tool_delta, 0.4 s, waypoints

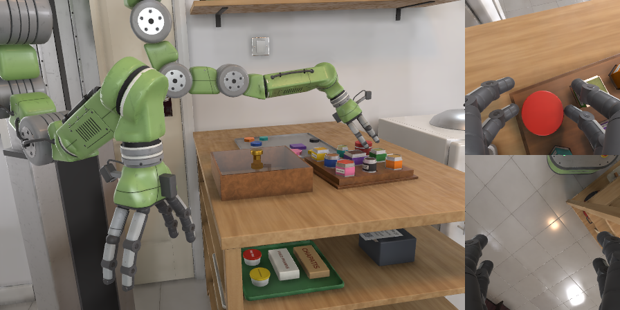R -138 299 520, 0 100 0, 49 0 87, 126, tips 18 -74 147, 18 74 147, -18 74 147, -18 -74 147. L 434 298 1194, 57 82 -8, -15 0 -99, 67, tips 18 42 147, 18 -42 147, -18 -38 146, -18 37 146. Base. Camera 1226, -1 27 96, 100 4 0

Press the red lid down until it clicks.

R500499500499500501500 L506500492500500501498t500498500i500502500m500499501r500502501 B500500500
